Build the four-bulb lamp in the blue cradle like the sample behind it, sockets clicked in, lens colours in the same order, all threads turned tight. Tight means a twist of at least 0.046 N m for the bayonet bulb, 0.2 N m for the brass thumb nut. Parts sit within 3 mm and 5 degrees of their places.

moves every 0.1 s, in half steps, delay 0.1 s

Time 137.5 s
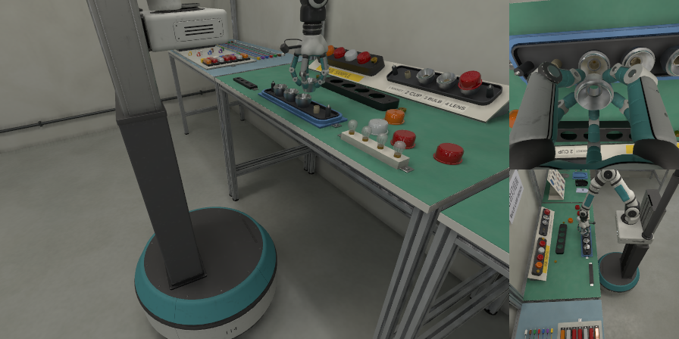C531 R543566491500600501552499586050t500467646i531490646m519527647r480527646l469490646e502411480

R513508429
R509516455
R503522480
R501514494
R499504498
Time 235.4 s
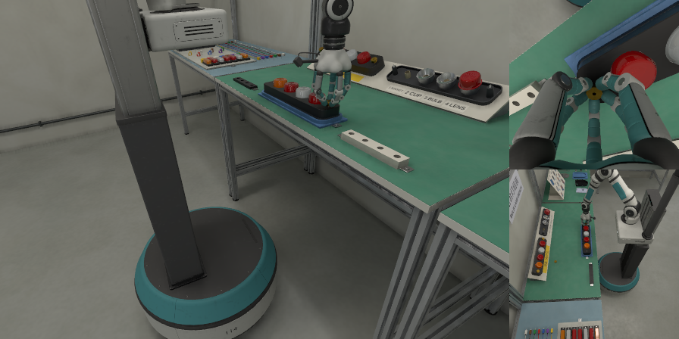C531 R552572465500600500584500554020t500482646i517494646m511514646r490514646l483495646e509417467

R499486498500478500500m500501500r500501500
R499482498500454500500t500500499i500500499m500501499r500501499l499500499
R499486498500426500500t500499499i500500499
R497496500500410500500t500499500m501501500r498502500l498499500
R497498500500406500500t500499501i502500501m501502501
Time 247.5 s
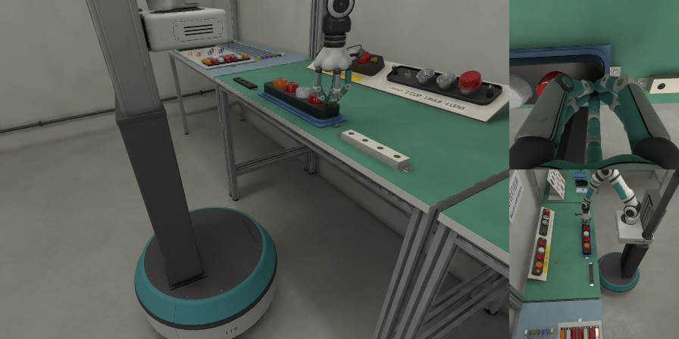C531 R552571465499600500441500419011t500487644i514495644m510511645r492511645l486496644e508417467

R499508498499604498500
R499508498499604498500
R500508500500576500500
R499508498500534500500
hold
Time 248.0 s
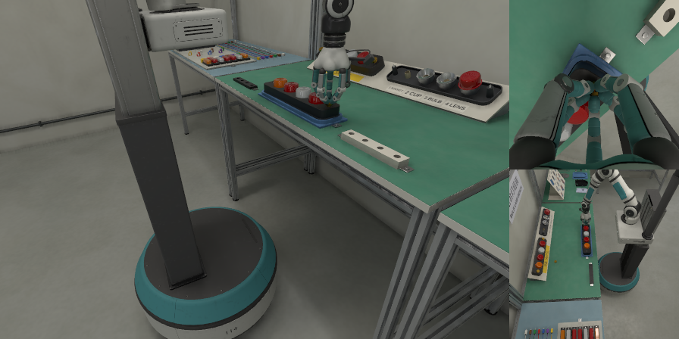C531 R552571465500600500401500489011t500487643i514495644m510511645r492511645l486496644e508417467

R499508498500502500500
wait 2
R499506498t500505497i489504493m492491493r507490493l511503493
R499502498t500499500i497502498m497498498r502497498l504501498
R499498498500488500500t500493502i505499501m502505501r497504501l496499501
R499494498500472500500t500491503i507499502m503507502r495506502l494498502
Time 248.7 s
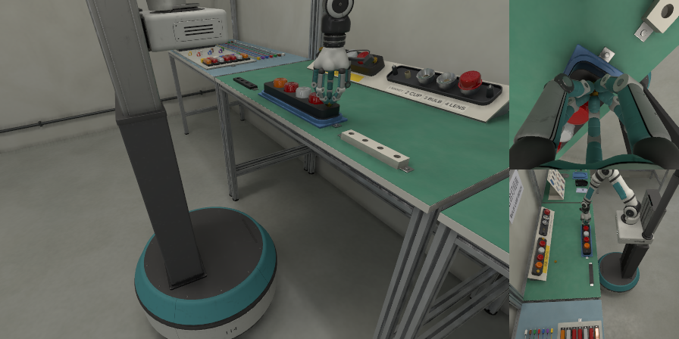C531 R552571465500600500400500491011t500487643i514495644m510511645r492511645l486495644e508417467

R499494498500446500500t500491504i508498503m504508503r495507503l492498503
R499496498500418500500t500496502i504499502m502504502r497504502l495498502
R500498500500402500500t500499500r499502500l498499500
R498498501500398500500
R497498500500398500500
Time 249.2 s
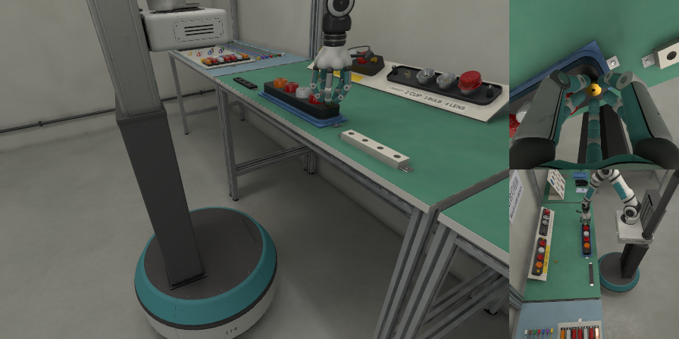C531 R552570465500600500430500429028t500478647i521493647m513518647r487518647l479493646e508416467

R499498498502396499500
R499500498502396499500
R497500500500398500500
R497500500500396500500
R499498498500396500500
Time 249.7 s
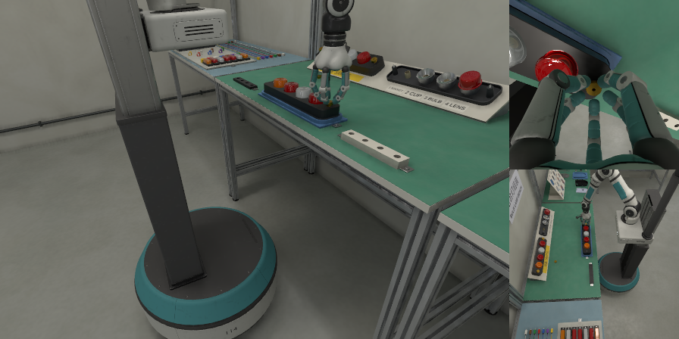C531 R552570465500600500521500402028t500478646i521493647m513518647r487518646l479493646e508416467

R499498498500398500500
R499498498500398500500
R497500500500396500500
R497500500500396500500
R500498500500396500500
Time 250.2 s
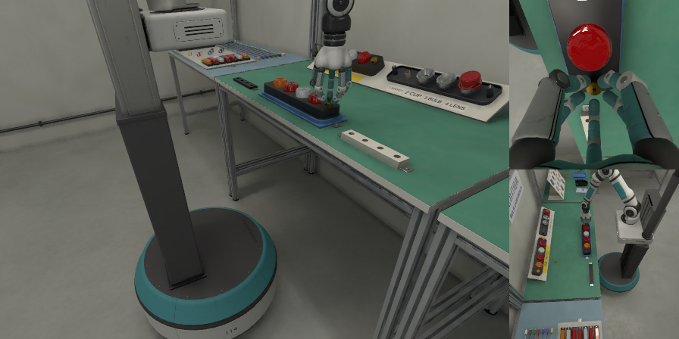C531 R552570465500600500593500464028t500478646i521493647m513518647r487518646l479493646e507416467

R500498500500396500500
R499498498500398500500
R497500500500398500500
R497500500500396500500
R499498498500396500500
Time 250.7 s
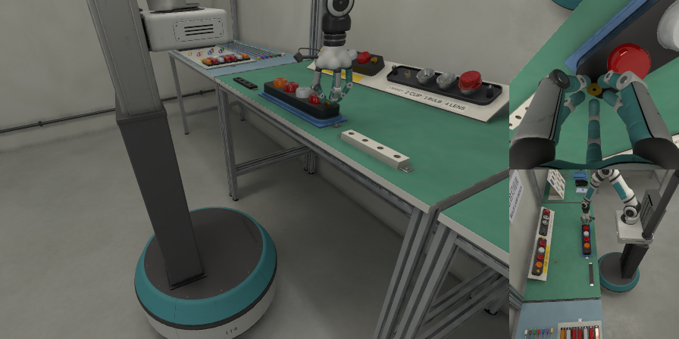C531 R552570465500600500587500549028t500478646i521493647m513518647r487518646l479493646e507416467

R499498498500398500500
R499498498500398500500
R497500500500396500500
R497500500500396500500
R497498500500396500500
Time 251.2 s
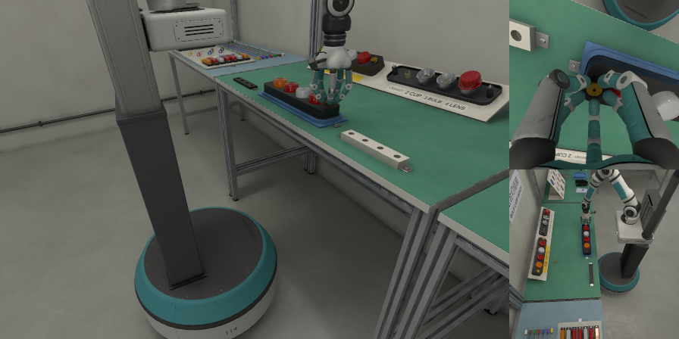C531 R552570465500600500497500600028t500478646i521493647m513518647r487518646l479493646e508416467

R500498500500396500500
R500498500500398500500
R499498498500398500500
R499498498502396499500
R497500500502410499500
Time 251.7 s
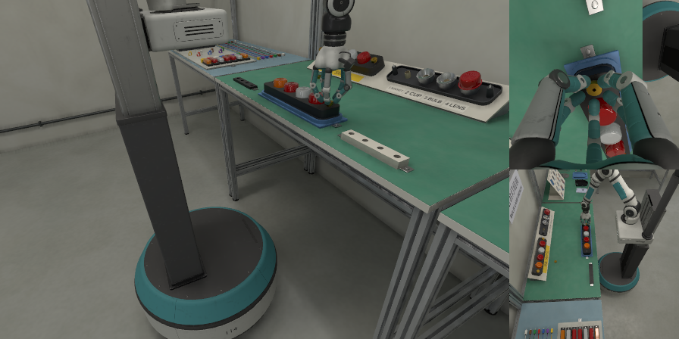C531 R552570465500600500420500560028t500478646i521493647m513518647r487518646l479493646e508416467

R497500500500450500500
R499498498500484500500
hold
hold
R497506500500518500500t500502500i497501499m498497499r501499500l501501500
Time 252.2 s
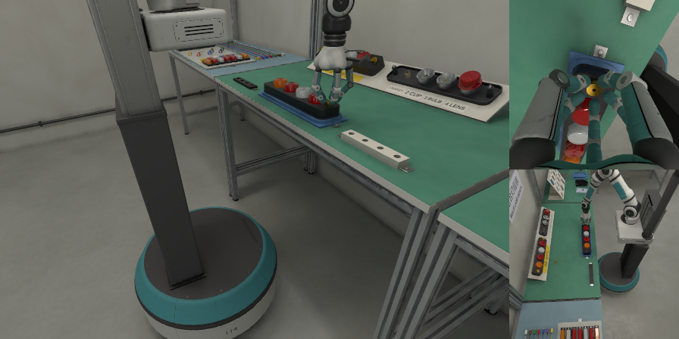C531 R552570465500600500402500522028t500478646i521493647m513518647r487518646l479493646e508416467

R497512500500538500500t500505500i495502499m497495499r502497500l504501500
R498508501500566500500i495501500m497495500
R500502500500590500500t500505500i496501500l504501500
R500502500499602498500t500502499i497501499m497497498r498498500l503501499
R500504500499604498500t500507496i491504494m493492493r503492496l509503495
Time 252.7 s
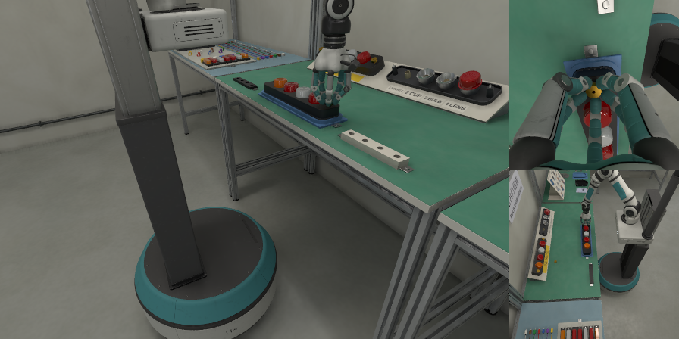C531 R552572465500600501430499571021t500482647i517494647m511514648r491516646l481494647e509417467

R500502500500604500500t500511493i485505490m488486489r509486491l515504491
R500502500500606500500t500512493i484506489m488486489r510486490l516504490
R500502500500606500500i485506491
R499502498500604500500t500507497i491504495m491491494r506492495l509501496
R499504498500604500500t500503499i497502499m494497497r502497499l503499499
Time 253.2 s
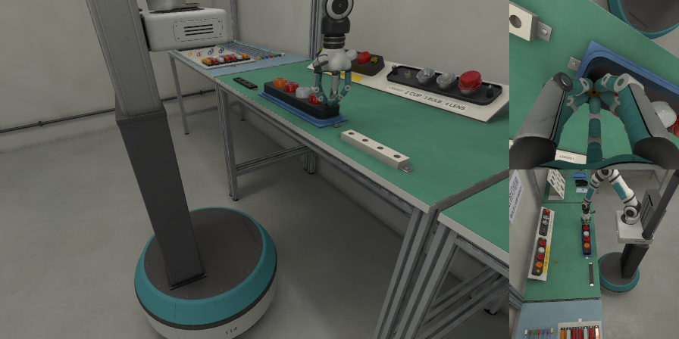C531 R552571465500600500521500598015t500484645i514495644m510512645r493513644l485496644e508417467

R499506498500604500500t500501499
R499506498500604500500
R499506498500606500500
R499506498500606500500t500503499m497496498r502498499
R499506498500604500500
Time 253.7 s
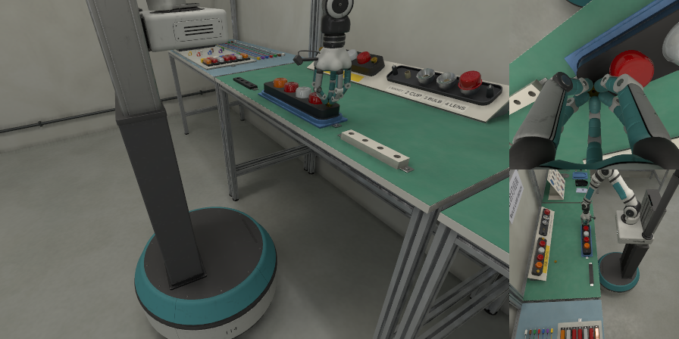C531 R552571465500600500593500536015t500484645i514495645m508512645r492512644l485496644e508417467

R498506497501604502500l502498500
R498506497501604502500i498503499m497497498
R497508500500604500500
R497508500500606500500
R496508498500606500500
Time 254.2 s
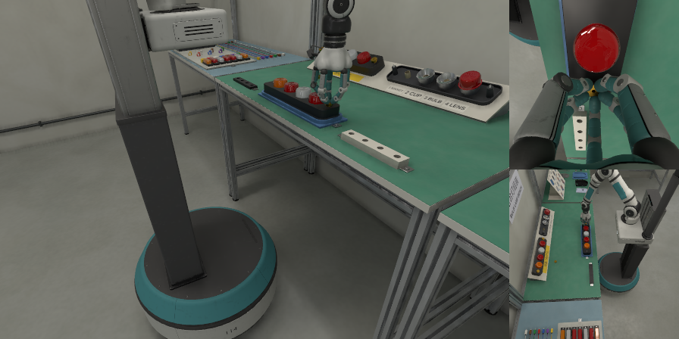C531 R552571465500600500587500451014t500484646i514495645m508512645r492512644l485495644e508417467

R497508500500604500500
R497508500500604500500
R497508500500604500500r503499498l501498500
R497508500500604500500
R497508500500606500500
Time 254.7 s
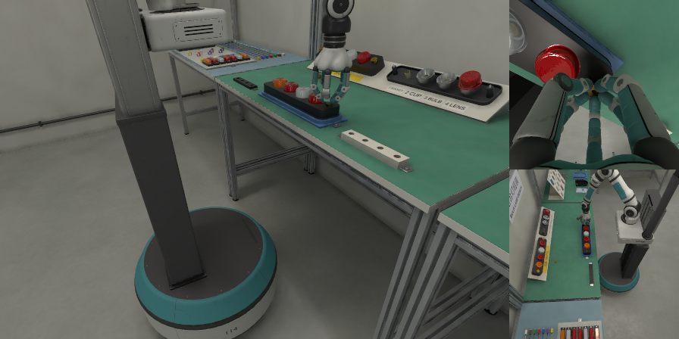C531 R552571465500600500506500400014t500484645i514495645m508512645r492512644l485495644e508417467

R497508500500606500500
R497508500500604500500
R497508500500604500500
R497508500500604500500
R497508500500604500500t500503498m498496498l501497500
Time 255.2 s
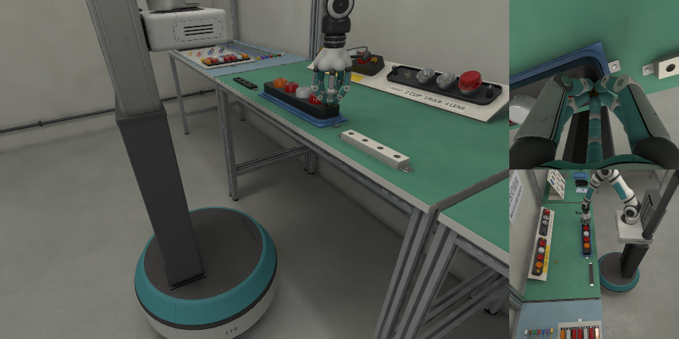C531 R552571465500600500414500448015t500484645i514496644m508513645r492513644l485496644e508417467

R497508500500578500500
R497508500500536500500
hold
hold
R498504501t500502499m499497499
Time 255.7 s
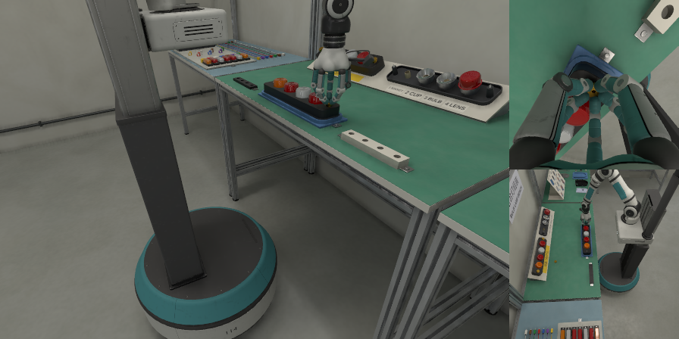C531 R552571465500600500400500491014t500484645i514495644m508512645r493513644l485496644e508417467

R498500501500498500500t500501500i500501500m500499500r501500500l500499500
R499496498500484500500t500499500i501500500m500501500r499500500l499500500
R499494498500464500500r499501500
R497494500500434500500t500498500i501499500m501501500r499501500l498500500
R497496500501408502500t500498500i503499500m502502500r498502500
R499498498501398502500t500497501i504498501m503503501r497502502l497499502
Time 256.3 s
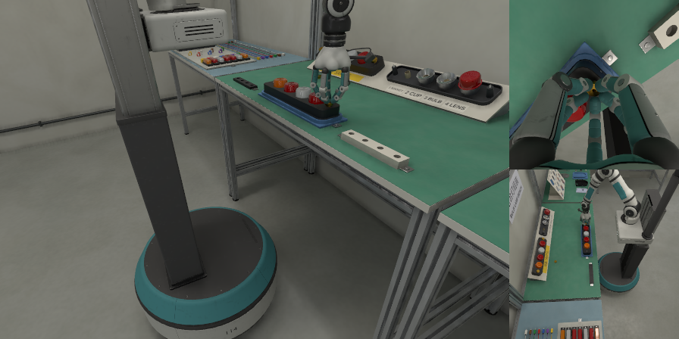C531 R552570465500600499411500454017t500483645i515495645m509513645r492514644l484495644e508416467

R499500498502396499500t500497501i504498501m503503501r497503502l497499502
R497498500502396499500t500497501i503499502r497502502l497499502
R497498500500398500500t500498501i502499501m502502501r498502501
R500500500500398500500i502500501
R500500500500396500500r499501501
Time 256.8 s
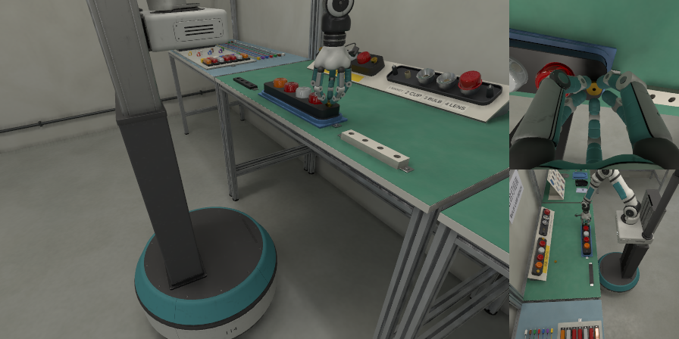C531 R552570465500600500489500401026t500479646i520493646m512517646r488517646l480494646e508416467

R499498498500396500500l499500500
R499498498500396500500
R497498500500396500500
R497500500500396500500
R499500498500396500500
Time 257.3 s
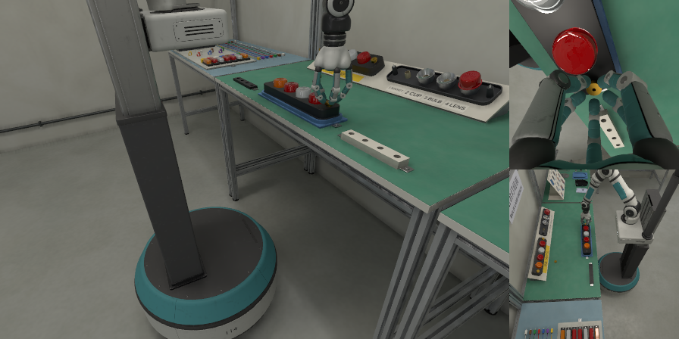C531 R552570465500600500571500429027t500478647i520494647m513517646r487518647l480494646e508416467

R499498498500396500500
R499498498500396500500
R497498500500398500500
R497500500500398500500
R500500500500396500500
